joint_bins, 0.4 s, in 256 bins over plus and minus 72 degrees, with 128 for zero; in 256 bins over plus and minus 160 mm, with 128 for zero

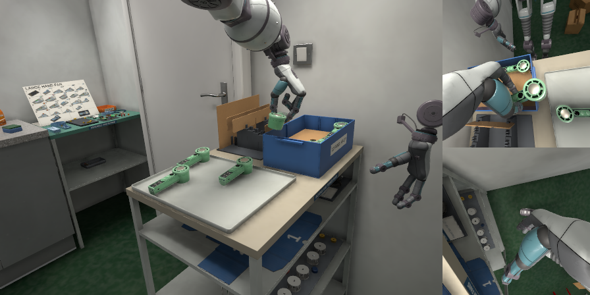R joints -17 13 -5 137 26 -97 142, 302 -120 789, 39 72 -58, -41 -42 -81, 119, tips 21 -14 152, 30 130 154, 6 130 155. L joints 109 28 -109 98 108 -72 -78, 616 37 1006, 28 27 -92, 74 55 39, 9, tips 22 -38 153, 24 -81 154, 9 -55 79. Torso joints 540. Base. Camera -59 763 1237, 78 -53 -33, -58 -81 -7

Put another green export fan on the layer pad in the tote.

128 128 128 128 128 128 128 255 128 128 128 128 128 128 128 128 128 125 119 129 124 125 123 104 0 128 128 128 128 128 128 128 128 128 128 128 128 128
